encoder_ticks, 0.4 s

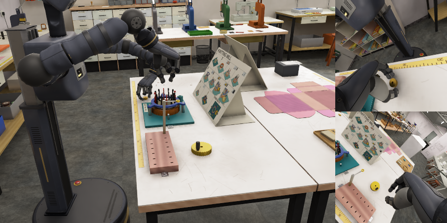R joints 129 68 -106 90 106 -74 -3, 546 -374 318, 0 0 -100, 91 42 0, 4, tips 15 33 125, 16 61 125, 6 43 74, -10 40 66, -21 39 59. L joints 69 58 -81 104 114 -87 -96, 389 227 17, 0 0 -100, 77 64 0, 35, tips 15 -22 124, 24 -73 125, 6 -72 125, -10 -40 66, -21 -39 60. Torso joints 634. Base. Camera 597 -1322 629, -5 91 -41, 100 4 -3
3519,2821,843,3069,3254,1209,2019,4,15,33,125,16,61,125,6,43,74,-10,40,66,-21,39,59,2835,2703,1124,3234,3346,1053,952,35,15,-22,124,24,-73,125,6,-72,125,-10,-40,66,-21,-39,60,634,0,0,2048

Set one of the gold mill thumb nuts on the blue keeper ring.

3518,2821,843,3069,3254,1209,2019,4,15,32,125,15,61,126,6,43,74,-10,41,65,-22,40,59,2835,2702,1124,3233,3345,1053,950,14,15,-33,124,24,-60,125,6,-61,125,-10,-40,66,-21,-39,60,634,0,0,2048
